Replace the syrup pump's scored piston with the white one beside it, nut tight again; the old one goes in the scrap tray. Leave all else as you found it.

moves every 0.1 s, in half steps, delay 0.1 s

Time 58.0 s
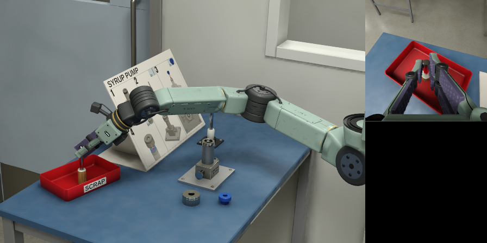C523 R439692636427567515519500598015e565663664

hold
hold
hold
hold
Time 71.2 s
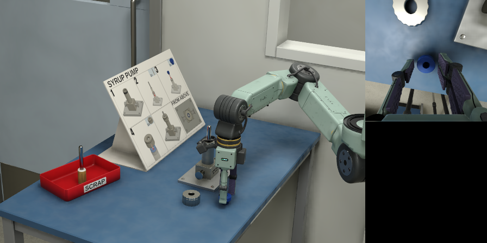C523 R540710613500600500526500596044e598652682

R500500500500500500464
hold
hold
hold
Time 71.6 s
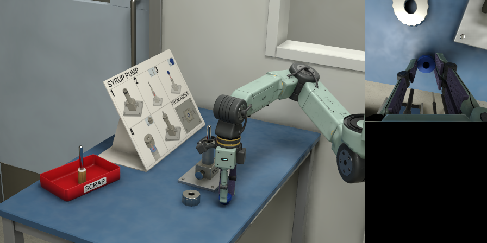C523 R540710613500600500526500596033e598652682

hold
hold
R500480500500490500500
R500456500500480500500
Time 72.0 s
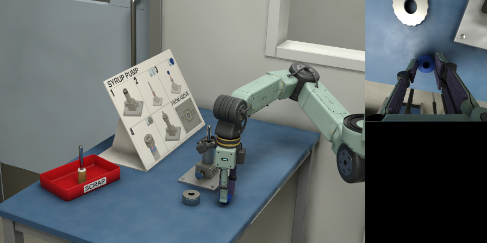C523 R540710613500600500526500596033e598652682

R497428508500470500500
R495412518500462500500
R491404533500460500500
R489408543502460499500e504492498
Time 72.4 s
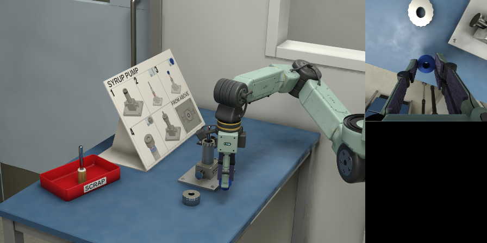C523 R539699614499600500510500599033e599649681

R487410551502460499500e511478495
R484412554502458499500e518462491
R484416559502460499500e514468491
R481420562500460500500e513468489
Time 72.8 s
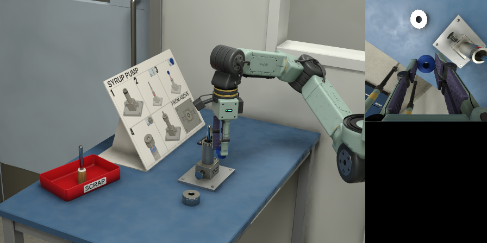C523 R537677624499600500477500597033e602644681

R478436575500460500500e514476493
R478452584502460499500e510488497
R477478586502458499500e513492500
R478500575502460499500e512498503
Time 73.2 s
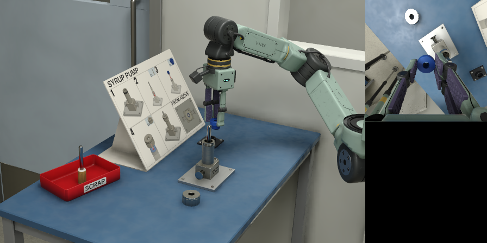C523 R532663639500600499450501587033e604640679

R486518549503466501500e508510507
R492530526501474502500e511512508
R496524511501486502500e511504504
R500510504500494500500
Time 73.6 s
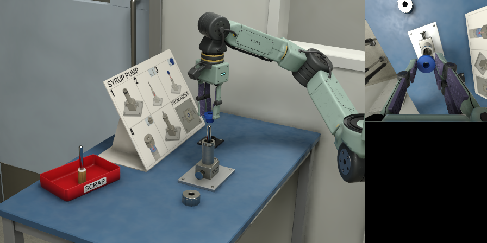C523 R529665650500600499430500571033e606641680

hold
R499500498500500500500
R499502498
R500508500
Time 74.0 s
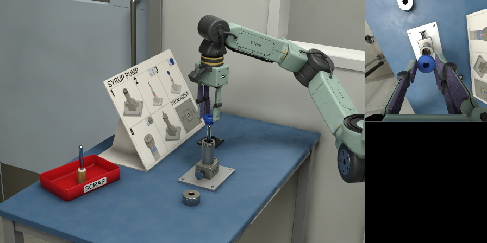C523 R529667651500600500428500570033e607641680

R500518500
R500532500
R500546500
R501554502
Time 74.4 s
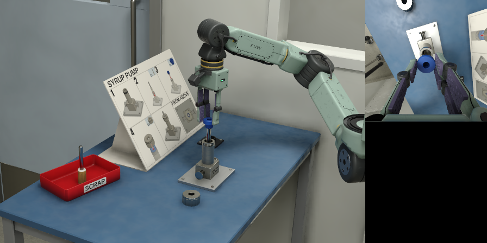C523 R529670651500600500428500570033e607643681

R500558500
R500546500
R500534500
R500516500
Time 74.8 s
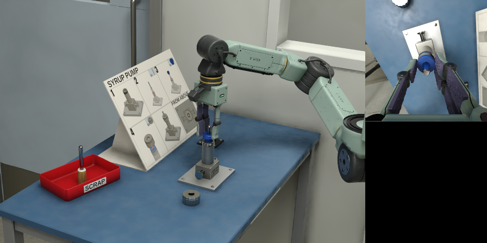C523 R529680651500600500428500570033e609648684

R500506500
hold
hold
R500502500500500500523
hold
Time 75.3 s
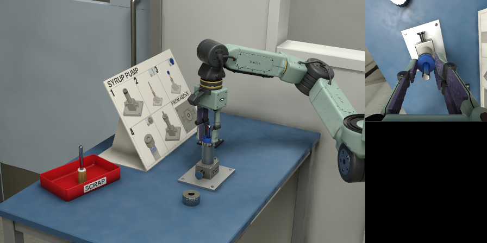C523 R529683651500600500428500570033e609649684

hold
hold
hold
hold
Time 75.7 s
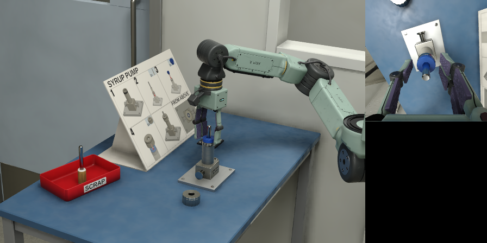C523 R529684651500600500428500570056e609649684

hold
hold
R500478500500492500510
R499456498500482500500e498466487
R498434492500472500500e499446479
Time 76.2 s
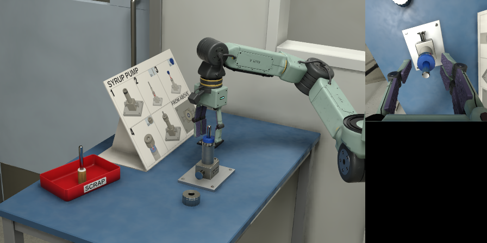C523 R529682651500600500427500568056e609649684

R496426482500464500500e487452477
R487442460500460500500
R477472438500460500500
R470504419500462500500
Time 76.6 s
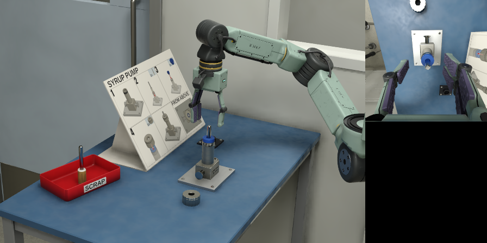C523 R527668645500600499411500546066e606640680

R467526414500462500500
R470546415500462500500
R473560420500462500500
R475570430500462500500
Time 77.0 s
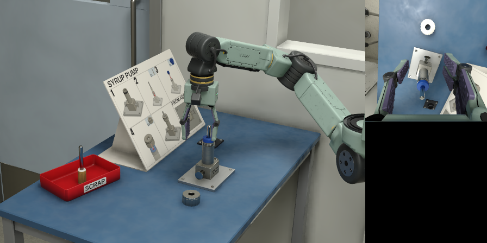C523 R522673629500600500403500523066e593641676

R479578437500460500500
R483586451498462501500
R488590466498462501500
R494574483498468501500
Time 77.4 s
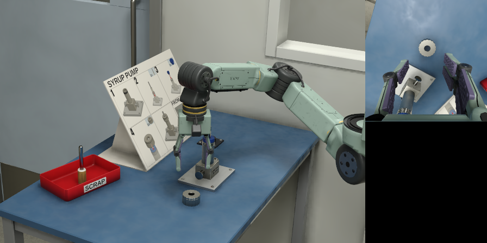C523 R517692615500600500400500491066e583649674

R499552494500474500500
R501526497500486500500
hold
hold
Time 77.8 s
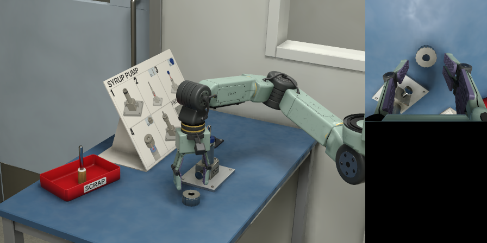C523 R516701614501600500403501476066e581657675

hold
R500514500501500502497
R500530500
R502544499
R502548499
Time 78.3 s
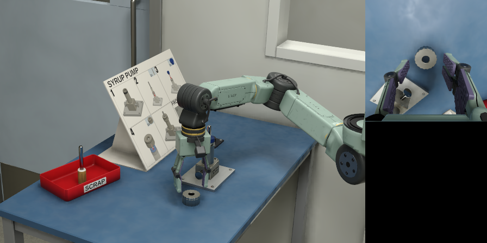C523 R516704613500600500403500476063e581658675

R500542500
R501528502
R500514500
hold
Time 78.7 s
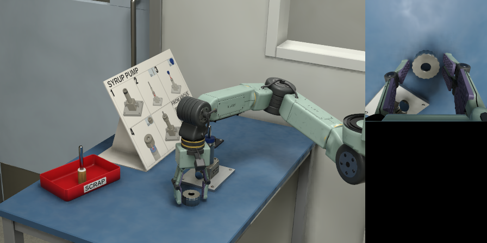C523 R516712613500600500403500476063e581662676

hold
R500500500500500500460
R500500500500500500460
R500500500500500500460
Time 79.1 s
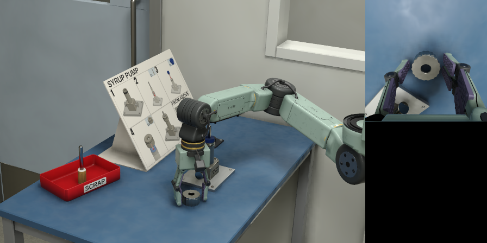C523 R517713613500600500403500476062e581662676

R500500500500500500460
R500500500500500500460
R500500500500500500490
R500500500500500500490
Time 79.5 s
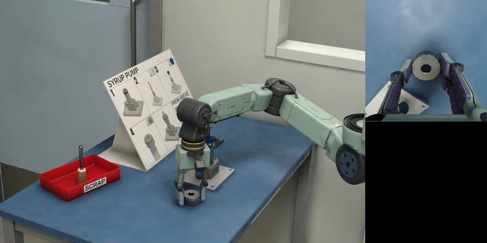C523 R517713613500600500403500476049e581662676

R500500500500500500490
hold
hold
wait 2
R500478500500490500500
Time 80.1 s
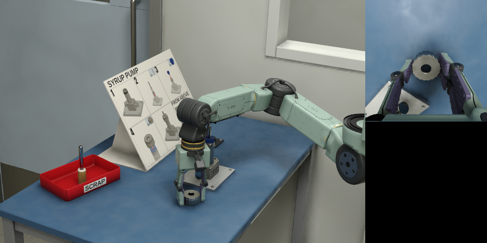C523 R517713613500600500403500476049e581662676

R501450502500480500500
R503420512500470500500e513450496
R509400523500464500500e527432496
R514394538500460500500e534444501
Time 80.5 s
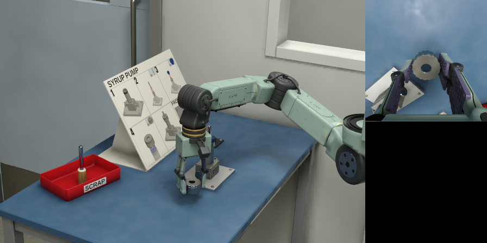C523 R517701615500600500408500461048e582657676

R518396551499458498500e534464506
R519404558499460498500e535470508
R520408561502460499500e543452502
R524414568502460499500e548456504
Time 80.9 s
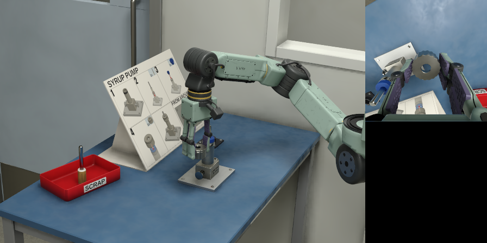C523 R520680626500600499424499435048e589648677

R527426580502460499500e546474509
R529454588500460500500e557482513
R531480592502460499500e560496518
R525518570502460499500e545514520
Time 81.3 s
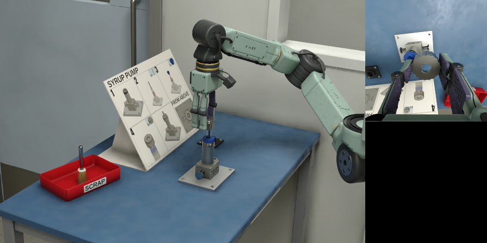C523 R526667643500600499446499416048e600641678

R514548544500462500500e537516518
R505562520502466499500e525520515
R503554505500474500500e511526513
R500530500500486500500
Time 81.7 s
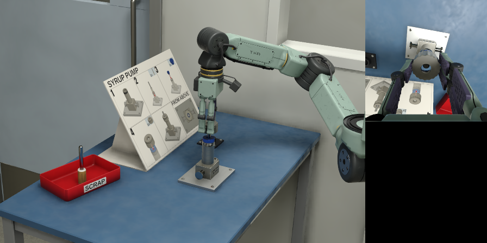C523 R529676651500600500470500405048e608644682

hold
hold
R499498498500500500500
hold
hold
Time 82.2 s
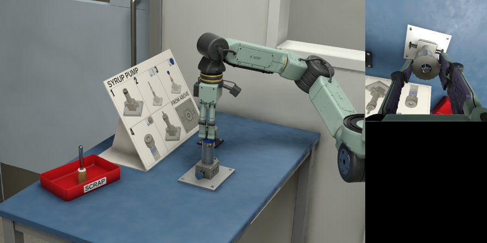C523 R529679651500600500474500404048e608647683

R500504500
R500510500
R500516500
R500516500
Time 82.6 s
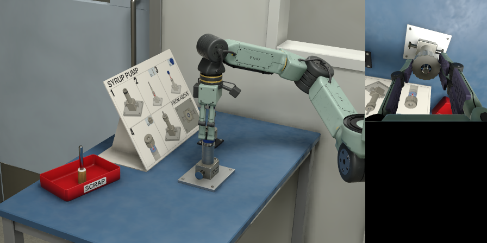C523 R529680651500600500474500403048e608647683

R501516502
R501514502
R500508500
hold
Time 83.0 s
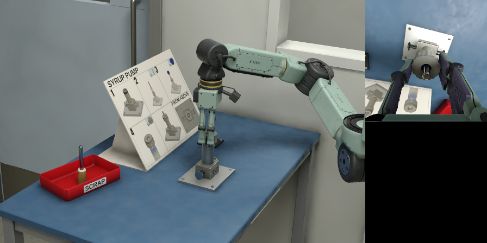C523 R529684651500600500474500404048e609649684

hold
R500502500500546500500
R500502500500590500500
R500502500500612500500
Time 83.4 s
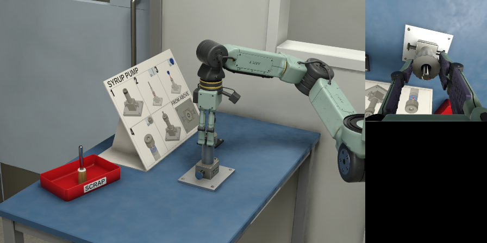C523 R529684651500600500463500407048e609648684

R500502500500612500500e517456485
R500502500500612500500
R500502500500612500500e506484495
R498502501500614500500e502496499
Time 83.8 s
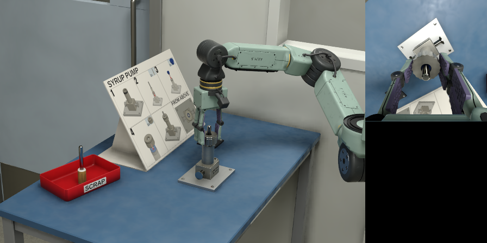C523 R529684651500600500407500463048e613640681

R498502501500614500500e500502500
R498502501500614500500e499506503
R498502501500614500500e501504502
R498502501500612500500e498502501
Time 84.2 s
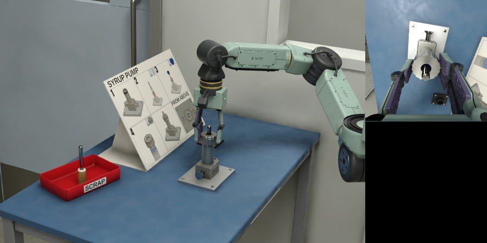C523 R529684651500600500406500534048e613640681

R498502501500614500500e502498499
R498502501500614500500e500498500
R498502501500612500500e502496499
R498502501500616500500e497508504
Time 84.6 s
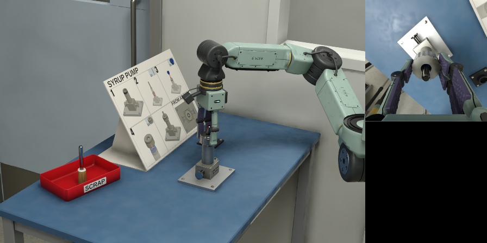C523 R529684651500600500470500595048e613639681

R498502501500614500500e499500498
R498502501500612500500e498504501
R498502501500612500500e500500500
R498502501500614500500e499504503
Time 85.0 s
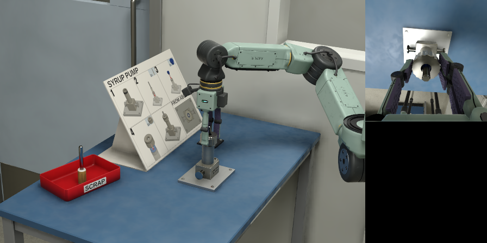C523 R529684651500600500540500591048e613639681

R498502501500614500500e502498499
R498502501500614500500e500502500
R498502501500614500500e499506503
R498502501500614500500e498502501
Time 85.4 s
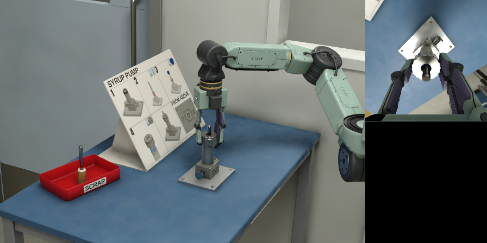C523 R529684651500600500597500522048e613639681

R498502501500612500500
R498502501500614500500e503490496
R498502501502604499510e501494497
R498502501500568500509
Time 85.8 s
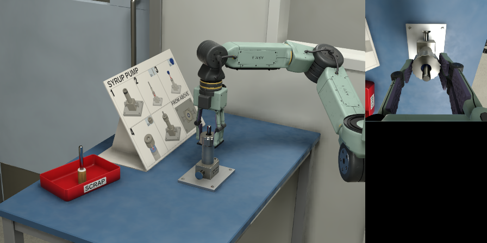C523 R529684651500600500583500444048e613637680

R500502500500526500500
hold
R500500500500492500500
R500500500500454500500
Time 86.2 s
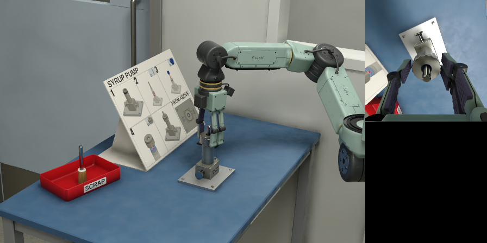C523 R529685651500600500562500422057e614637680

R500500500500412500500
R500500500500390500500e482546518
R500500500500386500500
R500500500500384500500
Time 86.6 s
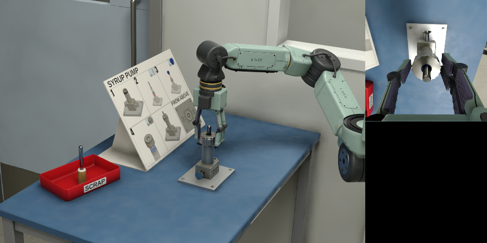C523 R529685651500600500589500454057e612642682

R500500500502386499500e490522507
R500500500502386499500e495510503
R500500500500384500500e502498499
R500500500500386500500e502498499
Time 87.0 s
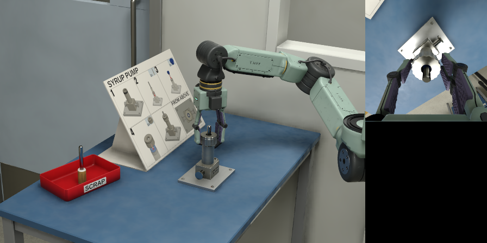C523 R529685651500600500589500545057e609648684

R500500500500386500500e502496499
R500500500500384500500e500500500
R500500500500384500500e502498499
R500500500500384500500e500500500
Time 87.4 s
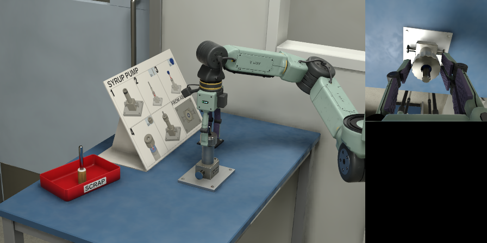C523 R529685651500600500527500596057e609648684

R500500500500384500500e502496499
R500500500500386500500e503500501
R500500500500384500500e499508503
R500500500500384500500e498504501
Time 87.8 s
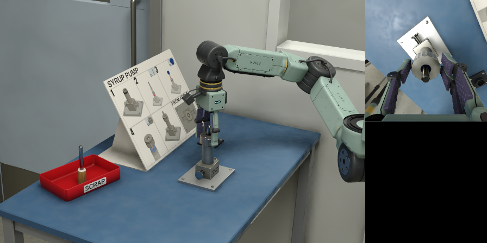C523 R529685651500600500455500589057e610647684

R500500500500386500500e498502501
R500498500500386500500e502496499
R500500500500384500500e500500500
R500500500500384500500e502496499
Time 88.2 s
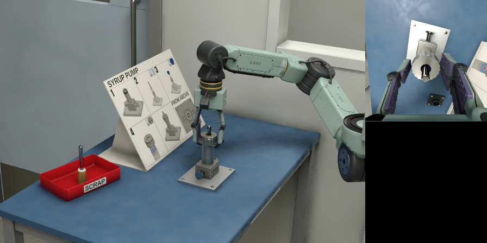C523 R529684651500600500401500517057e610648684

R500500500500384500500e498502501
R500500500500384500500e499496498
R500500500500386500500e500500500
R500500500502386499500e499496498
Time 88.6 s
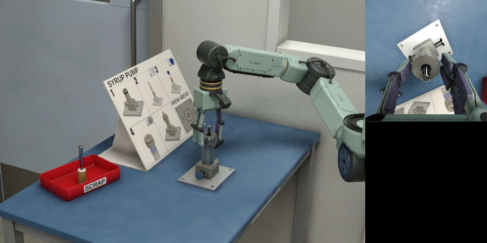C523 R529684651500600499416500446057e610648684

R500500500500384500500e496508502
R500500500500382500500
R500500500500394500500e496508502
R500500500500430500500e504492498
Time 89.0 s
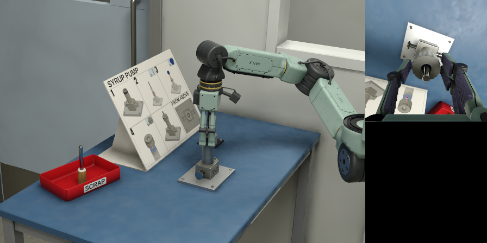C523 R529684651500600499483500401057e609650684

hold
R500500500500496500500
R500502500500500500478
hold
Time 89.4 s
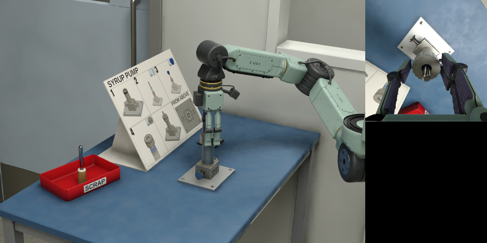C523 R529684651500600500524500403057e609649684

hold
hold
hold
hold
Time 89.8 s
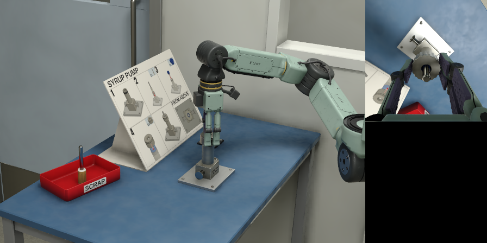C523 R529685651500600500524499403049e609649684

hold
hold
R500500500500548500500
R500500500500594500500
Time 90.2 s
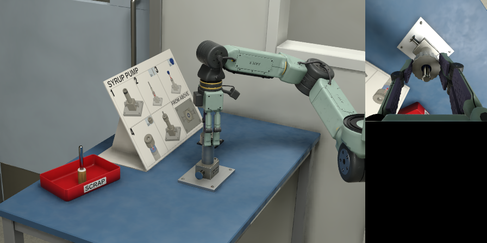C523 R529684651500600499524499403048e609649684

R500500500502612499500e517454485
R500500500502612499500
R500500500502614499500e510470489
R500500500502616499500e504484494
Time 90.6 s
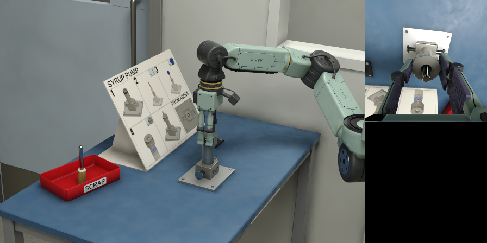C523 R529685651500600499462499408048e612641682

R500500500502614499500e501494497
R500500500502616499500e501494497
R498500501500614500500e496504502
R500500500500616500500e499494498
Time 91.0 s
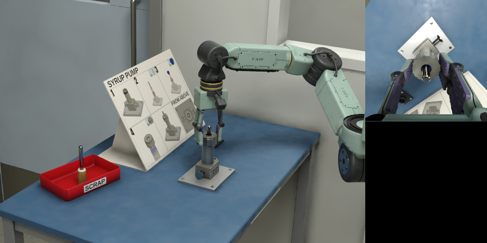C523 R529685651499600500406499466048e613640681

R500500500500616500500e498502501
R501500502499614498500e497500499
R501500502500614500500e498502501
R501500502500614500500e501494497
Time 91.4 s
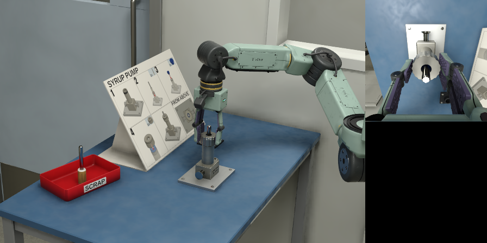C523 R529685651499600500417499556048e613640681

R500500500500616500500e497500499
R500500500498614501500e498504501
R501500502498616501500e500500500
R501500502498616501500e500500500
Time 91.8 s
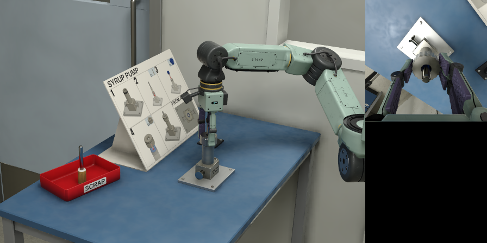C523 R529685651500600501486499599048e613639681

R501500502498614501500e502498499
R500500500498618501500e499508503
R500500500498616501500e502498499
R500500500498614501500e501502502
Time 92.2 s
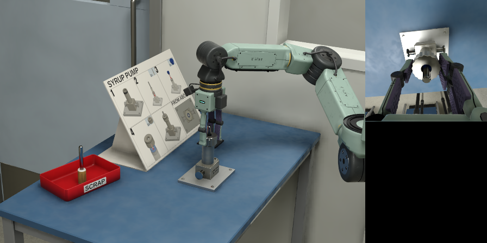C523 R529685651500600501565499576048e613639681

R500500500499614503500e504502503
R500500500499614503500e502506504
R500500500499614503500e502508504
R500500500501614502500e503504501
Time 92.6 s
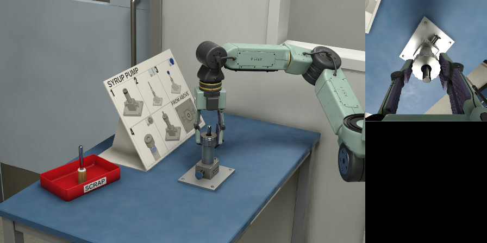C523 R529685651501600500600499503048e612639681

R500500500501616502500
R500500500501606502510
R500500500501570502509
hold
